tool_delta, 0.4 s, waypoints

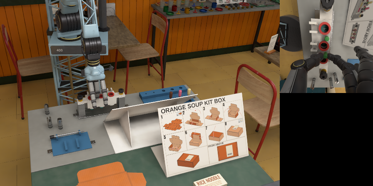R -205 860 1283, 2 100 -3, 34 -3 -94, 7, tips 0 -20 175, 30 95 176, 0 11 177, -30 107 171. Base. Camera 1786, 2 55 83, 100 -3 0

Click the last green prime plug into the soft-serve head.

R500500506499500500493t500510496i500498501m500484493r500499500 B500500500
